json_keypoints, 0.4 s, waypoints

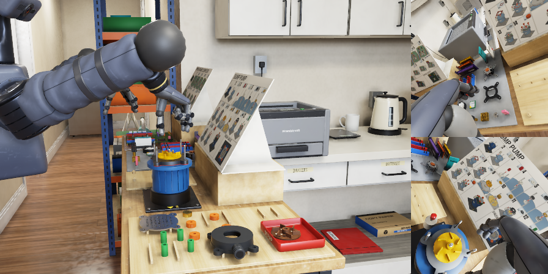R 470 -120 233, 0 -1 -100, 98 19 0, 71, tips 15 6 125, 24 92 126, 6 92 125, -10 40 66, -21 39 59. L 472 306 240, 0 0 -100, -100 0 0, 96, tips 15 12 123, 21 -106 124, 4 -106 125, -13 -107 122, -28 -104 102. Base. Camera -62 -1149 446, 52 83 -20, 85 -53 -1
{"right": {"points": [470.1, -118.6, 353.1, 425.6, -128.6, 233.1, 515.2, -111.7, 233.1], "thumb": [15.1, 5.8, 124.7], "index": [23.6, 91.7, 125.6], "middle": [6.1, 92.2, 125.2], "ring": [-10.0, 39.9, 65.6], "little": [-21.2, 38.7, 59.5]}, "left": {"points": [471.7, 305.9, 359.7, 413.6, 305.8, 239.7, 529.6, 305.7, 239.6], "thumb": [15.1, 12.0, 123.1], "index": [21.1, -105.7, 124.2], "middle": [4.0, -106.2, 125.3], "ring": [-12.5, -106.9, 121.5], "little": [-28.1, -104.4, 102.2]}, "base": [0.0, 0.0, 0.000]}

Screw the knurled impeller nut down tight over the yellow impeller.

{"right": {"points": [461.2, -159.6, 353.4, 430.6, -172.4, 233.2, 494.1, -149.2, 233.6], "thumb": [15.1, 16.1, 124.3], "index": [23.6, 80.0, 125.4], "middle": [6.1, 78.9, 125.3], "ring": [-10.1, 40.0, 65.6], "little": [-20.9, 38.6, 59.4]}, "left": {"points": [471.4, 305.1, 360.0, 413.4, 305.2, 240.0, 529.4, 305.2, 239.9]}, "base": [0.0, 0.3, 0.000]}
